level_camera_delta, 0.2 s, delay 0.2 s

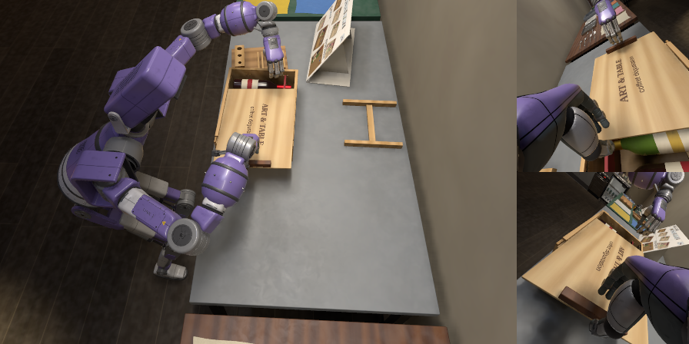R -81 1050 772, 5 100 -1, 10 0 99, 41, tips 14 19 124, 21 75 126, 4 75 126, -13 76 122. L 7 1023 1167, 0 100 0, -25 0 97, 21, tips 15 -29 124, 21 -65 126, 4 -65 125, -13 -65 121. Base. Camera 1202, -4 83 56, 100 4 0

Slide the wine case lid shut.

R500503500500500500499t500500500i500499500m500499500r500499500 L500500500500500500501t500500500i500500500m500500500r500500500 B500500500
